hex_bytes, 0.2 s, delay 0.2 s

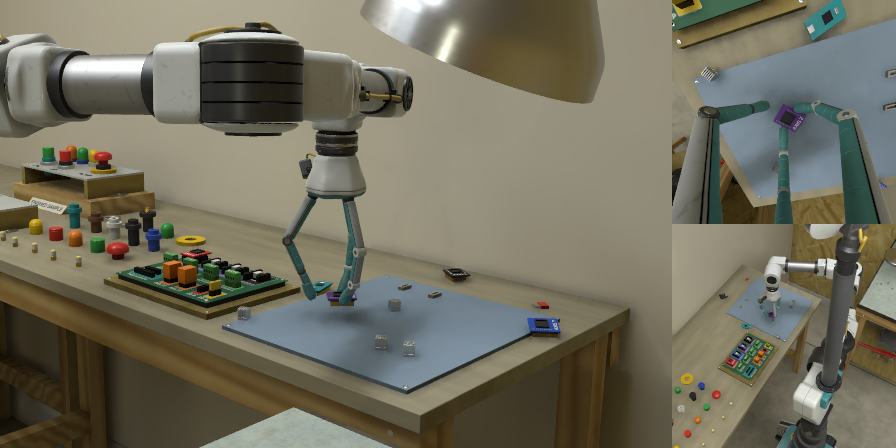R 4 379 1242, 0 100 0, 100 0 5, 41, tips 0 -32 199, 20 12 200, -22 12 200. Base. Camera 418, 0 22 98, 100 -2 0

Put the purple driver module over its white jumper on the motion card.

8FB6E97C480180EBAADA1800800800800800800800800800800800800
